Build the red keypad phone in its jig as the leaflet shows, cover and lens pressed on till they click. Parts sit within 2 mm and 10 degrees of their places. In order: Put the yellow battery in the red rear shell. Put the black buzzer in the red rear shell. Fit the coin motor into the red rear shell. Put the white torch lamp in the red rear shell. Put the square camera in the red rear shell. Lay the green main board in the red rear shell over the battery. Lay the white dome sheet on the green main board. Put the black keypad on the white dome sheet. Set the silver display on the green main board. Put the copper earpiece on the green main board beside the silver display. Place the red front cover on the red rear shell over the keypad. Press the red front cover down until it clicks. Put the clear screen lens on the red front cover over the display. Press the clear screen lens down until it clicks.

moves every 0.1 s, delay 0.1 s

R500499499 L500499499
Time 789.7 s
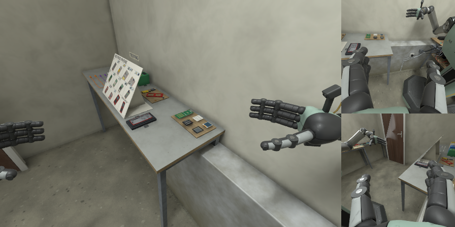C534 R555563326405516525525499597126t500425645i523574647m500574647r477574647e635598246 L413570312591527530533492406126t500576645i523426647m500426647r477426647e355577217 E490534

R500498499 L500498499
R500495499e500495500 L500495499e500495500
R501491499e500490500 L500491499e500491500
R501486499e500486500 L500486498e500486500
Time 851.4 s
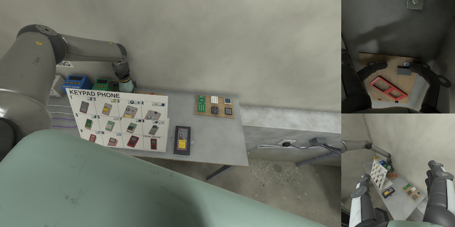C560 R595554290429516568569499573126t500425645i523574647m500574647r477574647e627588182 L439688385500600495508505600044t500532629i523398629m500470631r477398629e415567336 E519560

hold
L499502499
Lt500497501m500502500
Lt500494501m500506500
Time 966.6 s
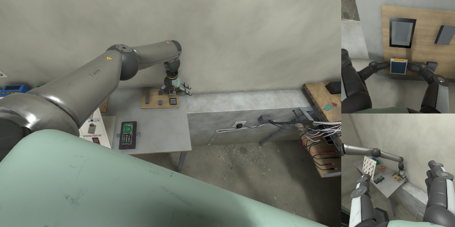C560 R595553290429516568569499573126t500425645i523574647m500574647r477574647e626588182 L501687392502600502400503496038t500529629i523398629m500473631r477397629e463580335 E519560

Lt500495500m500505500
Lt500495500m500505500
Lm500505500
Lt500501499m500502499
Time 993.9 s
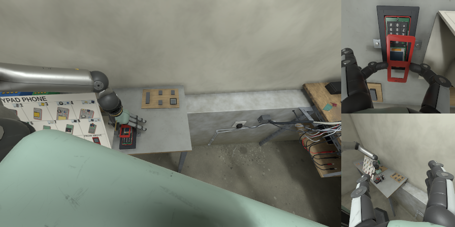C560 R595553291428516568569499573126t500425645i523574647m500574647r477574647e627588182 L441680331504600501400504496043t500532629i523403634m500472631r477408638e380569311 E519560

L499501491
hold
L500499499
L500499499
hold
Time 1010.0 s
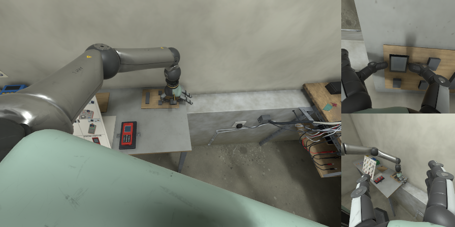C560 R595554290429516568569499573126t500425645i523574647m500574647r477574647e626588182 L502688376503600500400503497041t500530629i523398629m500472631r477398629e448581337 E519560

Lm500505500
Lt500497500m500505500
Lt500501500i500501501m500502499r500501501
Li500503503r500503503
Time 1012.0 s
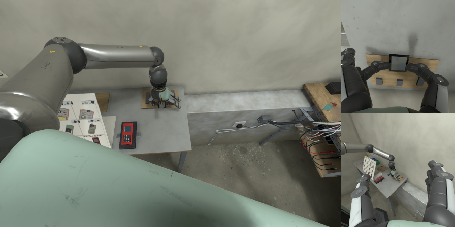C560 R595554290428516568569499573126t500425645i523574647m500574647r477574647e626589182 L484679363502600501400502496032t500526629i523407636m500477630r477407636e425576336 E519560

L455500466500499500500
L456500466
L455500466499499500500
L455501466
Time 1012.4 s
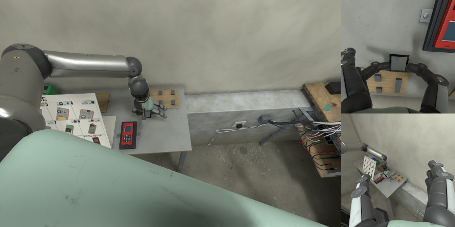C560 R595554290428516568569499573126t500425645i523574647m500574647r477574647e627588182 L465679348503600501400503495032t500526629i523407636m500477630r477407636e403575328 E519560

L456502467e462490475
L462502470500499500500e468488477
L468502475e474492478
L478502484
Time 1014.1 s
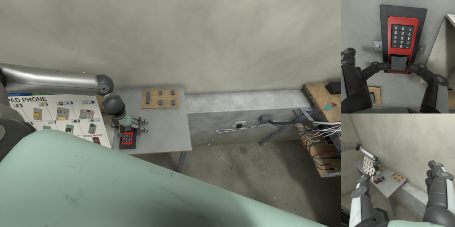C560 R595554291429516568569499573126t500425645i523574647m500574647r477574647e627588182 L443683332501600501400501493032t500526629i523407636m500477630r477407636e383571313 E519560

hold
hold
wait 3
L500500499
hold
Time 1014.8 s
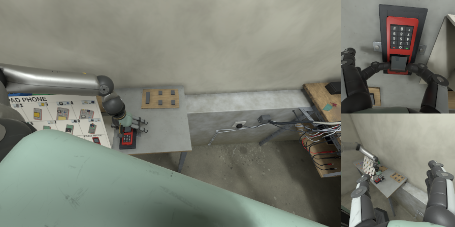C560 R595554291429516568569499573126t500425645i523574647m500574647r477574647e627588182 L443684332501600501400501493032t500526629i523407636m500477630r477407636e383572313 E519560

hold
hold
hold
hold
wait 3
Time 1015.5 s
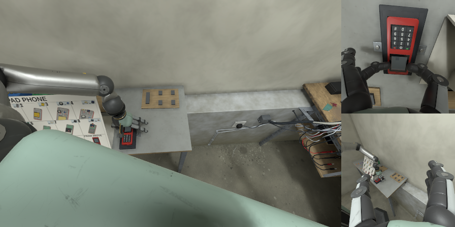C560 R595554291429516568569499573126t500425645i523574647m500574647r477574647e627588182 L443684332501600501400501493032t500526629i523407636m500477630r477407636e383572314 E519560

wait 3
L500499500500499500500
hold
L499499500500499500500
hold
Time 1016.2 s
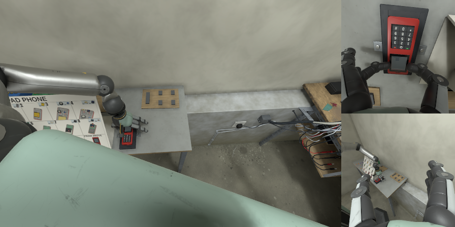C560 R595554291429516568569499573126t500425645i523574647m500574647r477574647e627588182 L443684332501600501400501492032t500526629i523407636m500477630r477407636e383572314 E519560

hold
L500500500
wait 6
Lm500501500
Lt500499500m500501500
Lt500501500m500499500
hold
Lt500502500m500498500
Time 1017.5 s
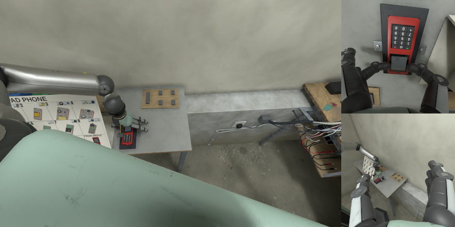C560 R595554291429516568569499573126t500425645i523574647m500574647r477574647e627588182 L443684332501600501400501492032t500527629i523407636m500477630r477407636e383572314 E519560

L499500499t500502500m500498500
Lt500505500i500497498m500494500r500497498
Li500494496r500494496
Lt500503500i500493495r500493495
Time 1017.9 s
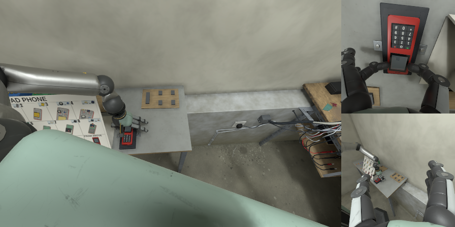C560 R595554291429516568569499573126t500425645i523574647m500574647r477574647e627588182 L443684332501600501400501492039t500529629i523406635m500473630r477406635e383572314 E519560

Li500494495r500494495
hold
hold
Li500498499r500498499
hold
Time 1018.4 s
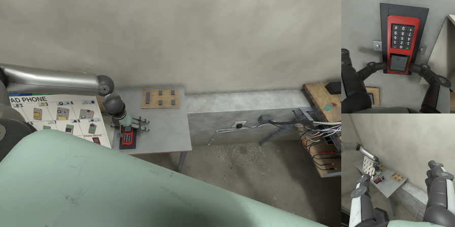C560 R595554291429516568569499573126t500425645i523574647m500574647r477574647e627588182 L443684332501600501400501492044t500532629i523397629m500470630r477397629e383572314 E519560

hold
L500497499
L500494499t500497500m500501500
L500494499500500501500t500494500m500505500
L500496499500500502500t500494500
L500498499499500503500m500505500
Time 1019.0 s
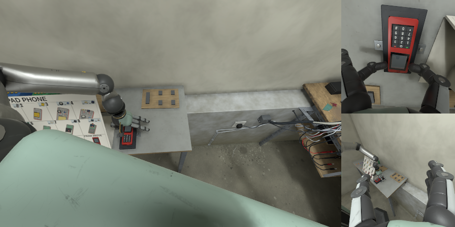C560 R595554291429516568569499573126t500425645i523574647m500574647r477574647e627588182 L443682332500600501400500492041t500530629i523397629m500472630r477397629e383571314 E519560

L500498499t500497500m500505500
L500499499t500498500m500505500
L500500499500500501500t500498500m500505500
Lt500497500m500505500
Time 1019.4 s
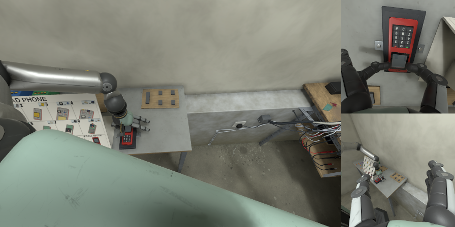C560 R595554291429516568569499573126t500425645i523574647m500574647r477574647e627588182 L444682331497600500400497492030t500525629i523397629m500478630r477397629e384572315 E519560

Lt500496500m500505500
Lt500496500m500505500
L499500499t500496500m500505501
Lt500496499m500505500
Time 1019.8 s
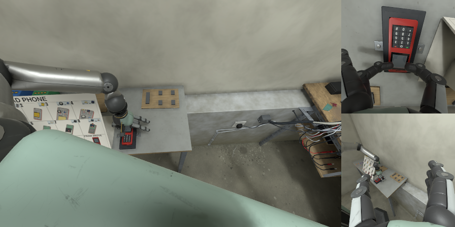C560 R595554291429516568569499573126t500425645i523574647m500574647r477574647e627588182 L444682332497600500400497492021t500522629i523397629m500484630r477397629e385572316 E519560

L499501499t500496499m500505500
Lt500496500m500505500
Lt500496500m500505500
Lt500496500m500505500
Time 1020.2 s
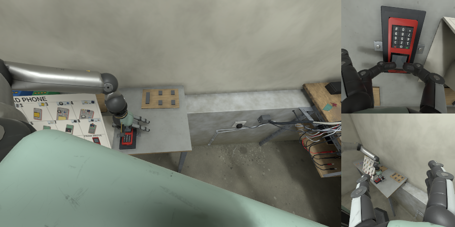C560 R595554291429516568569499573126t500425645i523574647m500574647r477574647e627588182 L444682331497600500400497492012t500518629i523397629m500489631r477397629e385572316 E519560

L500500499t500495500m500505500
Lt500495500m500504500
L500501499t500495500
L499503500t500495500
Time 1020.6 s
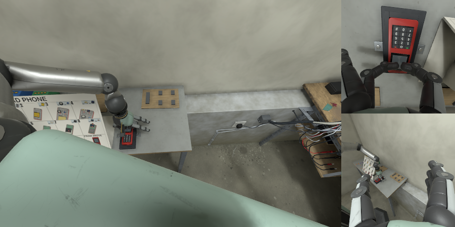C560 R595554291429516568569499573126t500425645i523574647m500574647r477574647e627588182 L444682331497600500400497492001t500514629i523397629m500495631r477397629e385572316 E519560

L499506500t500495500
L499508499t500495499
L499510498t500499499i500501501m500503499r500501501
L498513498i500504503r500504503
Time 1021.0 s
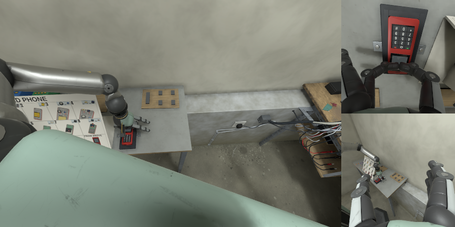C560 R595554291429516568569499573126t500425645i523574647m500574647r477574647e627588182 L443684332497600500400497492000t500510629i523397629m500495630r477397629e386573316 E519560

L498514499i500505504r500505504
L497514498i500505504r500505504
L497514498i500505504r500505504
hold
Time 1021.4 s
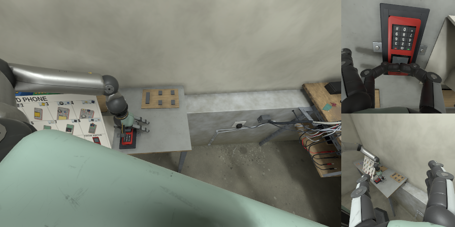C560 R595554291428515568569499573126t500425645i523574647m500574647r477574647e626588183 L443685333497600501400497492000t500511626i523402633m500496627r477402633e385574317 E519560

L497512498i500503502r500503502
L497507498t500501503i500499500m500498504r500499500
L497502498t500505503i500495496m500492504r500495496
L498497499t500507503i500492494m500488504r500492494
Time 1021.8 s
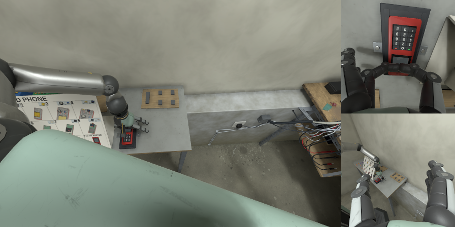C560 R595554291429515568569499573126t500425645i523574647m500574647r477574647e627588183 L443685332497600501400497492000t500510625i523405636m500497626r477405636e386574317 E519560

L499493499t500508503m500488503
L500492498m500489503
L500493498t500503501m500495501
L500496499m500499501
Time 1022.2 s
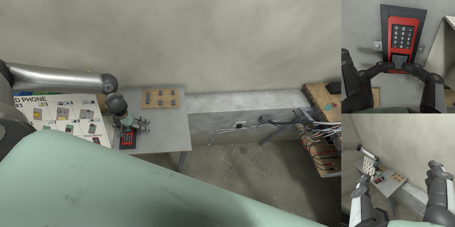C560 R595553291429516568569499573126t500425645i523574647m500574647r477574647e627588182 L444683331497600500400497492014t500517628i523398630m500485630r477398630e385572315 E519560

hold
Lm500501500
hold
L499499499
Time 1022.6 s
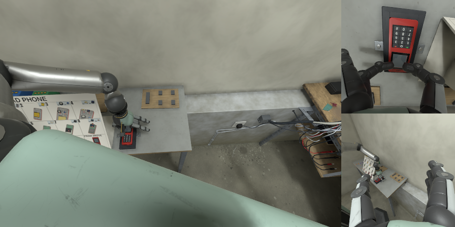C560 R595553291429516568569499573126t500425645i523574647m500574647r477574647e627588182 L444682332497600500400497492017t500518629i523398630m500484631r477398630e385572315 E519560

L500495499
L502490500t500501500m500498500
L506485502501500499500t500505500m500495500
L511481505503500499500t500508500m500491500
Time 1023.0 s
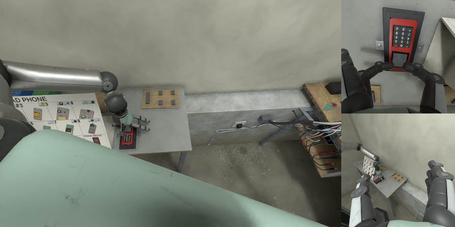C560 R595553291429516568569499573126t500425645i523574647m500574647r477574647e627588182 L444680332497600500400497492017t500518629i523398630m500484631r477398630e385571316 E519560

L515479506505500498500t500511501m500489500
L520479507508500497500t500512501m500488500e504493506
L522478508511500496500t500512504m500488504
L524478508512500495500t500513509m500488509
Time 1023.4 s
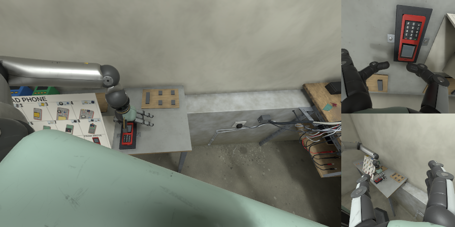C560 R595553291429516568569499573126t500425645i523574647m500574647r477574647e627588182 L451671335500600508400500492038t500528629i523398630m500473631r477398630e386569317 E519560

L524480508513500495500t500510510m500490510
L525481509514500495500
L524483509514500494500t500503504
L522485508514500494500m500500501
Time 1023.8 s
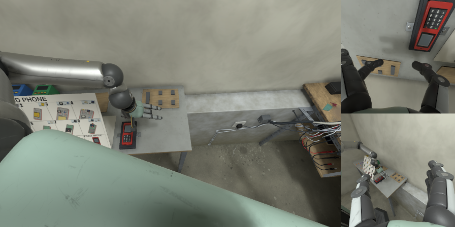C560 R595553291429516568569499573126t500425645i523574647m500574647r477574647e627588182 L462662339507596527401509493064t500541639i523398630m500459641r477398630e387568319 E519560

L519487506512501495500
L516489505510501496500
L511493504508500497500
L507496502505500498500
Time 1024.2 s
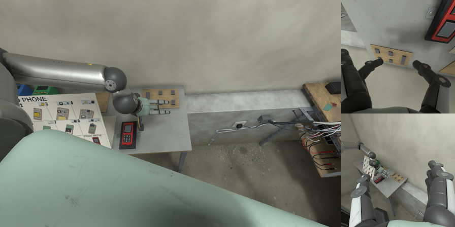C560 R595553291429516568569499573126t500425645i523574647m500574647r477574647e627588182 L471656343514589544402517496066t500542641i523398630m500459642r477398630e389570320 E519560

L503498500
L501499500501500500500
hold
hold
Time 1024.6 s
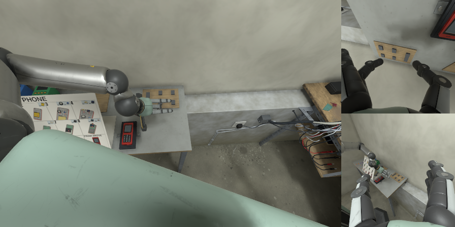C560 R595553291429516568569499573126t500425645i523574647m500574647r477574647e627588182 L473655344515587548402519497065t500542641i523398630m500459642r477398630e390571321 E519560

hold
hold
hold
hold
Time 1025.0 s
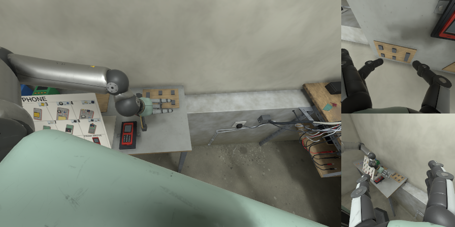C560 R595553291429516568569499573126t500425645i523574647m500574647r477574647e627588182 L473655344515586548402519496065t500542640i523398630m500459642r477398630e390571321 E519560

L499499499
hold
hold
hold
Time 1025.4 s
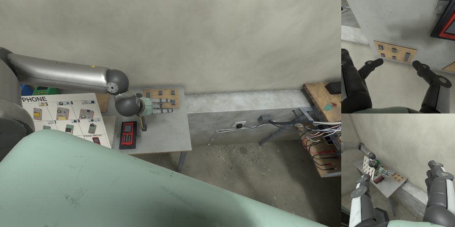C560 R595553291429516568569499573126t500425645i523574647m500574647r477574647e627588182 L473655344515586548402519496065t500542640i523398630m500459642r477398630e390571321 E519560

done
